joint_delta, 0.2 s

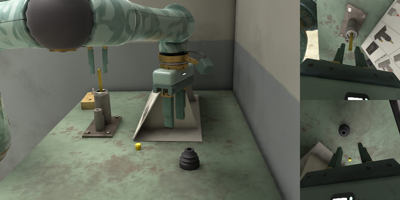R joints 125 77 -124 102 -116 99 -120, 434 -459 127, -1 0 -100, -93 -38 1, 44. L joints 120 -3 -109 81 149 -77 151, 422 -114 190, -15 -21 -97, 83 -56 0, 28. Torso joints 309. Base. Camera -6 -985 400, 55 78 -31, 81 -59 -5

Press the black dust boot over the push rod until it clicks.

R499498500497501499498500 L517503511496522479505500 B500500500
